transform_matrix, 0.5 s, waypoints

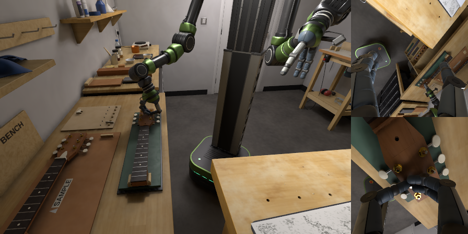R 590 -238 52, 3 -15 -99, 25 -96 15, 0, tips 0 -8 128, 12 4 128, -12 12 132. L 440 324 348, 27 -10 -96, 91 -31 29, 126, tips 0 75 145, 12 -74 147, -12 -74 147. Base. Camera 1137 334 557, -67 -49 -56, -58 81 -2
right matrix: 0.968 0.249 0.032 0.590 0.251 -0.956 -0.150 -0.238 -0.007 0.153 -0.988 0.052; gripper: 0.000; thumb: 0.000 -0.008 0.128; index: 0.012 0.004 0.128; middle: -0.012 0.012 0.132
left matrix: 0.320 0.907 0.273 0.440 0.947 -0.305 -0.095 0.324 -0.003 0.289 -0.957 0.348; gripper: 0.126; thumb: 0.000 0.075 0.145; index: 0.012 -0.074 0.147; middle: -0.012 -0.074 0.147
base: 0.000 0.000 0.000

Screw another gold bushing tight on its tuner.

right matrix: 0.569 -0.814 -0.114 0.586 -0.822 -0.563 -0.085 -0.246 0.005 0.142 -0.990 0.050; thumb: 0.000 -0.003 0.126; index: 0.012 0.004 0.129; middle: -0.012 0.003 0.127
left matrix: 0.320 0.906 0.276 0.440 0.948 -0.305 -0.095 0.323 -0.002 0.292 -0.956 0.349
